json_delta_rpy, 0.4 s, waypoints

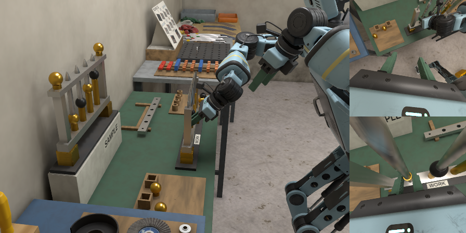R 597 99 131, 70 0 -71, 0 -100 0, 21. L 381 339 396, 41 -29 -86, -57 -82 1, 56. Base. Camera 495 1244 718, 12 -89 -44, -99 -14 0

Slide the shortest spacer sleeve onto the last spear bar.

{"right": {"position": {"x": -0.4, "y": 0.1, "z": -32.2}, "grip": 0.00}, "left": {"position": {"x": 0.0, "y": -0.2, "z": 0.1}, "rotation": {"roll": 0.1, "pitch": 0.0, "yaw": 0.0}}, "base": {"forward": 0.2, "left": 0.0, "turn_left": 0.0}}
